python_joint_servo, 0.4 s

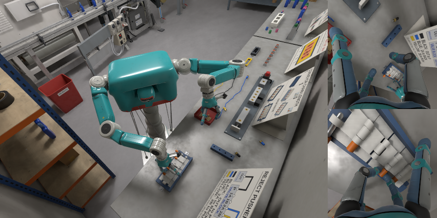R joints 75 10 -60 59 -116 83 -70, 547 18 29, 15 10 -98, 63 -78 1, 9, tips 0 -11 123, 90 0 114, 0 12 123, -88 0 115. L joints 52 80 -28 135 -99 97 103, 394 325 202, 40 5 -92, 70 63 34, 46, tips 0 29 123, 94 0 110, 0 -30 123, -96 0 108. Torso joints 468. Camera 926 14 995, -64 7 -76, 22 97 -11
right.servo_j([1.317, 0.180, -1.047, 1.030, -2.020, 1.455, -1.222])
right.gripper.move(0.009)
right.move_thumb(0.000, -0.011, 0.123)
right.move_index(0.090, 0.000, 0.114)
right.move_middle(0.000, 0.012, 0.123)
right.move_ring(-0.088, 0.000, 0.115)
left.servo_j([0.914, 1.395, -0.492, 2.356, -1.727, 1.698, 1.797])
left.gripper.move(0.046)
left.move_thumb(0.000, 0.029, 0.123)
left.move_index(0.094, 0.000, 0.110)
left.move_middle(0.000, -0.030, 0.123)
left.move_ring(-0.096, 0.000, 0.108)
torso.move(0.468)

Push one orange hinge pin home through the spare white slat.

right.servo_j([1.327, 0.162, -1.047, 0.992, -2.019, 1.445, -1.238])
right.gripper.move(0.000)
right.move_thumb(0.000, -0.008, 0.121)
right.move_middle(0.000, 0.006, 0.121)
right.move_ring(-0.091, 0.000, 0.112)
left.servo_j([0.914, 1.395, -0.492, 2.357, -1.728, 1.698, 1.797])
left.move_index(0.097, 0.000, 0.108)
